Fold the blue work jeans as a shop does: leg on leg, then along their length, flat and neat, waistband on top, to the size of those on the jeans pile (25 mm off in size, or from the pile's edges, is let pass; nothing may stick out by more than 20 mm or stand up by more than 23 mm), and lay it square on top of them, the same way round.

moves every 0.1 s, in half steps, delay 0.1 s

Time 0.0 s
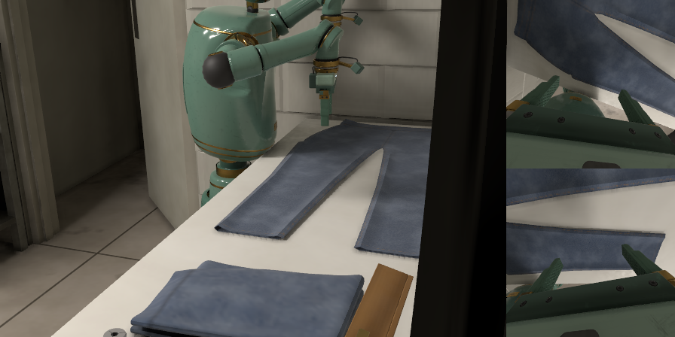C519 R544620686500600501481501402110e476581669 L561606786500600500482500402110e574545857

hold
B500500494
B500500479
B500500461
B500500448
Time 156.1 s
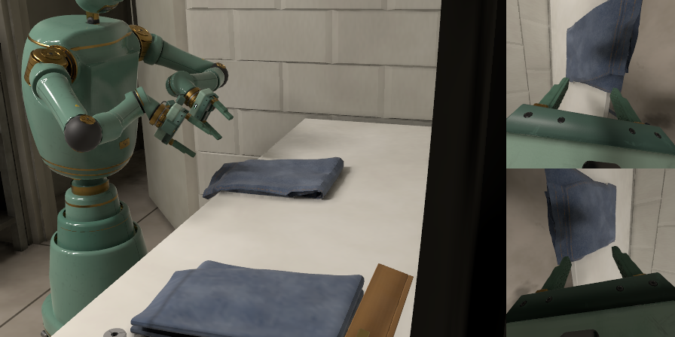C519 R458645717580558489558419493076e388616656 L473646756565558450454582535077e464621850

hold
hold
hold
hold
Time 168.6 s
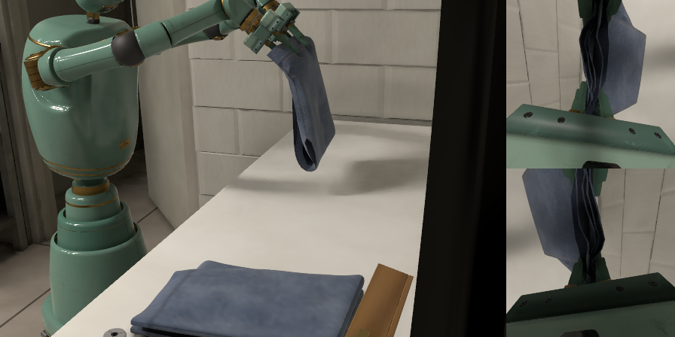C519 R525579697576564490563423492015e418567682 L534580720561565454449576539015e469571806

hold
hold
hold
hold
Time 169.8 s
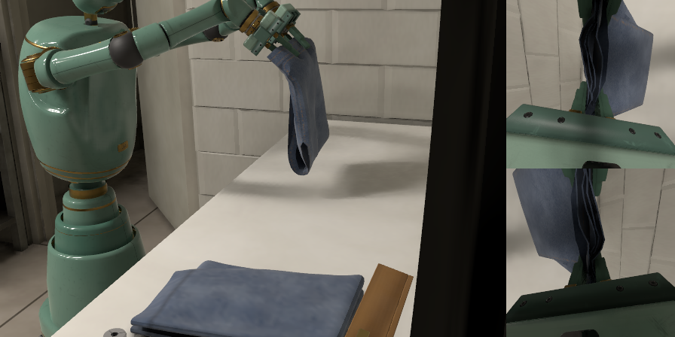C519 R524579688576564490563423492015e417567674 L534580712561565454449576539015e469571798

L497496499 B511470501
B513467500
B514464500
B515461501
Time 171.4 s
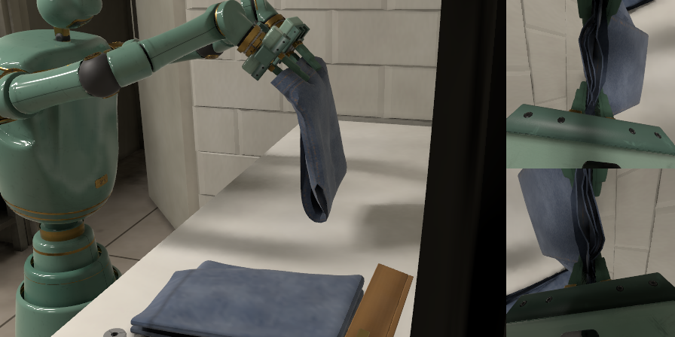C519 R524578608576564491563423493015e417567595 L533580631561565454448576539015e467571720

B521444501
B522443501
B521444501
B521445500
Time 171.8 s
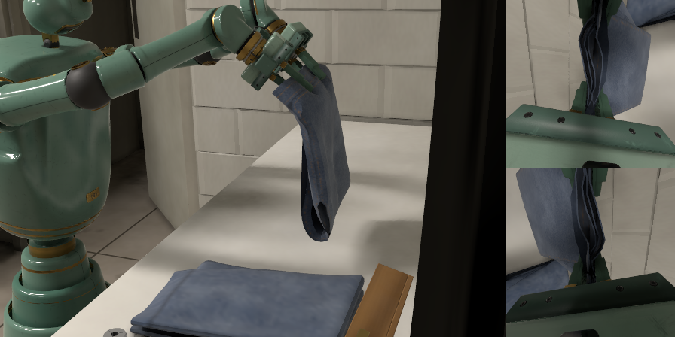C519 R523579580576564491564423493015e416567564 L533580603561565454448576539015e467571688

B520447500
B520448501
B520449501
B519451500
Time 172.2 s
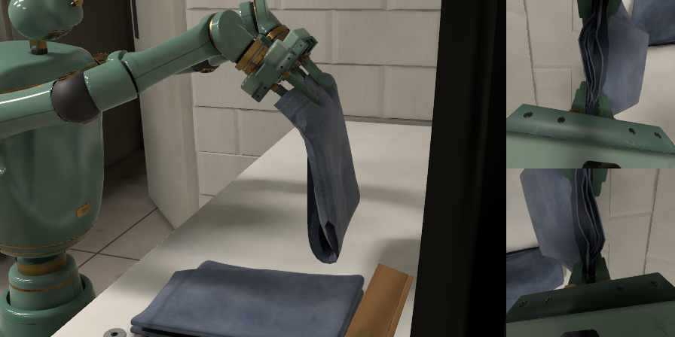C519 R523578559576564491563423493015e416567546 L532580582561565454448576539015e467571670

B518453500
B517455501
B516457501
B515460500
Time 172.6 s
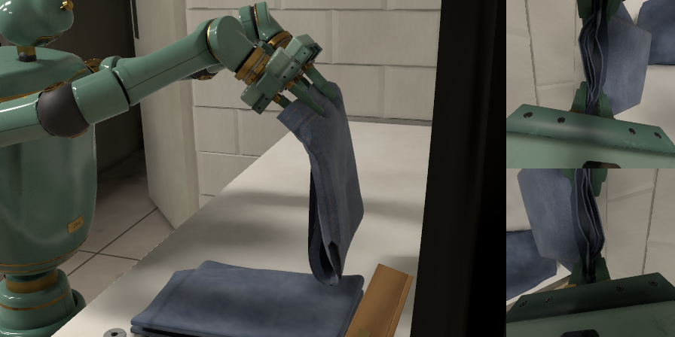C519 R523579538576564491563423493015e416567524 L532580561561565455448576539015e466571648

B514463500
B513466500
B512469501
B511472501
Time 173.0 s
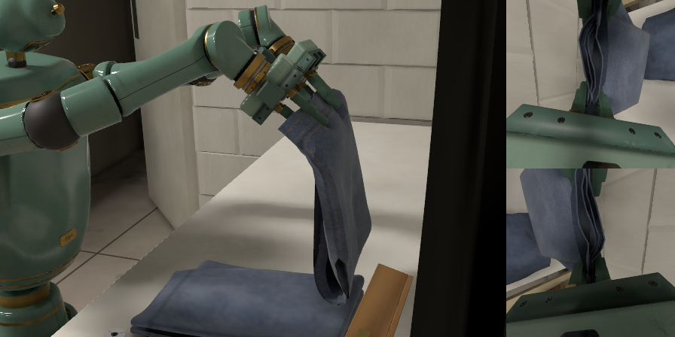C519 R523579522576564491563423493015e416567507 L532580545561565455448576539015e466571631

B509476500
B508479500
B507482500
B505486500
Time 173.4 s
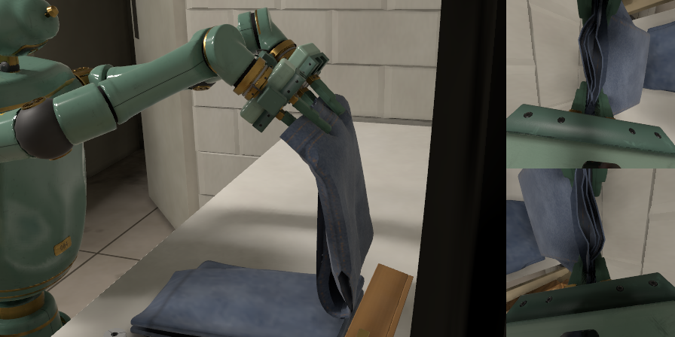C519 R523578510576564492563423493015e416567494 L532580534561565455448576539015e466571618

B503490500
B502494500
hold
hold
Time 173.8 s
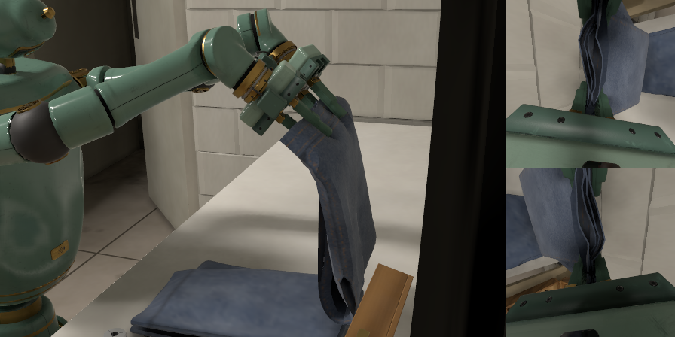C519 R523578507576564492563423493015e416567491 L532580530561565455448576539015e466571615

hold
hold
hold
L496496501
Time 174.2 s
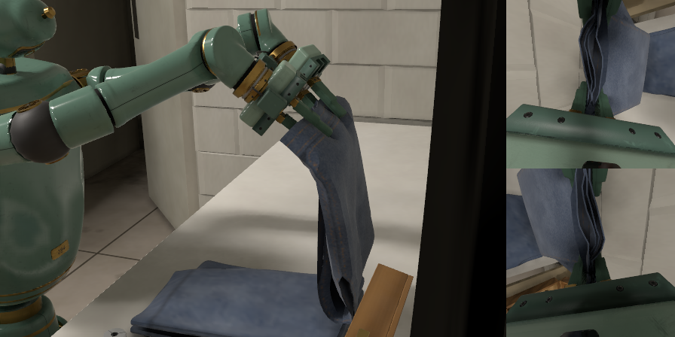C519 R523579507576564491563423493015e416567491 L532580531561565455448576539015e466571615

hold
hold
hold
hold
hold
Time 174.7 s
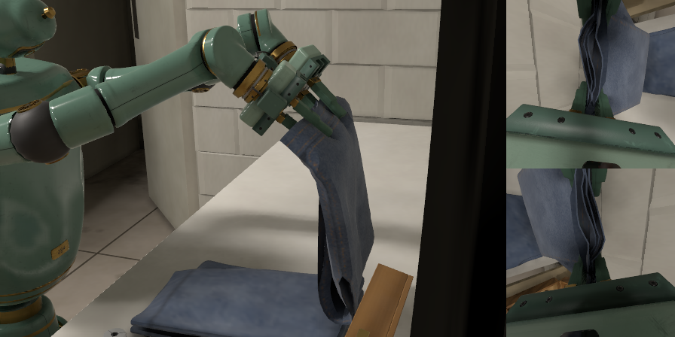C519 R523579507576564491564423493015e416567491 L532580531561565455448576539015e466571615

hold
hold
R499498498 L499496498
R502498495 L502496495
R508498488 L506496489
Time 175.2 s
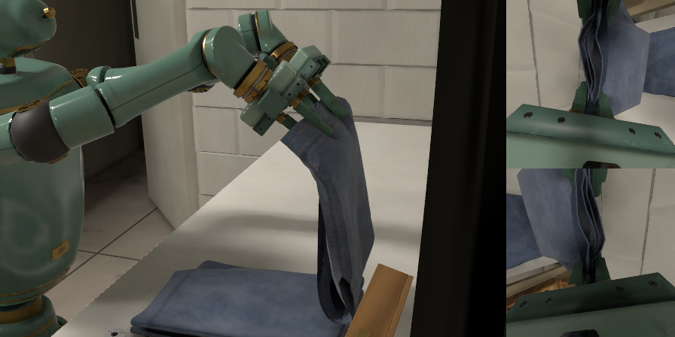C519 R523579507576564491564423493015e416567491 L532581530561565455448576539015e465571614

R512500482 L511496485
R518504476499502498500 L517500478497500499500
R522508470 L521504472497502497500
R520516469 L521510470
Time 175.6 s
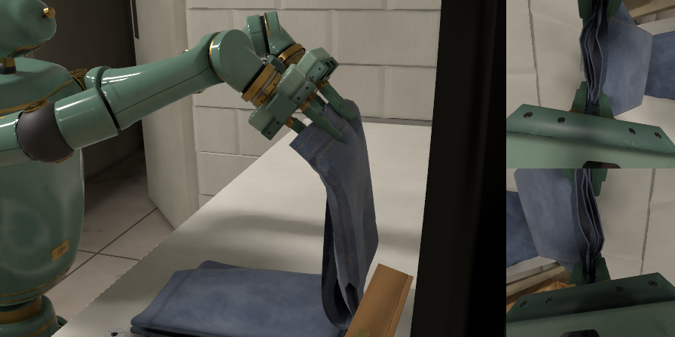C519 R527579503577564491563423492015e418568493 L536581526561565454448576538015e463570609

R516524470499502496500 L517516472498500494500
R510530477 L510524477
R506534483 L504534483499500496500
R502538488 L503538490
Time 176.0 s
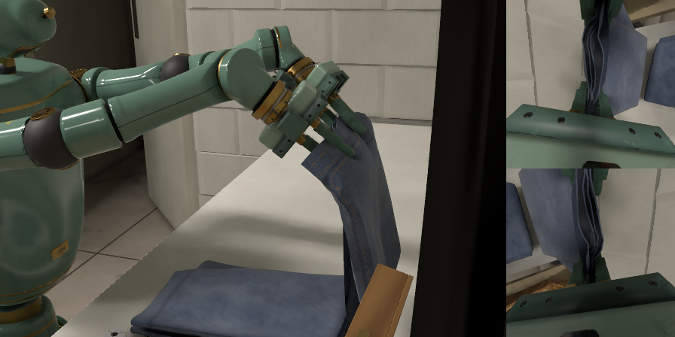C519 R531586497578562491562422492015e419572495 L539588520562563453450578538015e458571598

R498540494499500498500 L498538494
R486536501 L487534501
R474532506 L476530510499500498500
R468530511497500499500 L469528514
